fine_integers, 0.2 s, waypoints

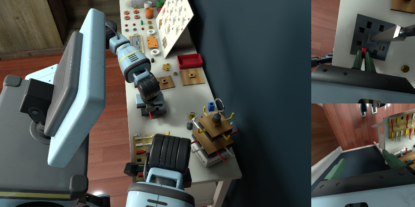R 388 -189 1182, 0 0 -100, 0 100 0, 110. L 382 338 909, 0 29 -96, 100 0 0, 11. Base. Camera 342 -451 1837, 6 66 -75, 99 -13 -3
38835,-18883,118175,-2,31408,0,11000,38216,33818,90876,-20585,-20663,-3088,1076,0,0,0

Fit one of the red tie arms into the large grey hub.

38836,-18890,118173,-1,31409,1,11000,38218,33826,90420,-20559,-20686,-3095,0,-3,22,1
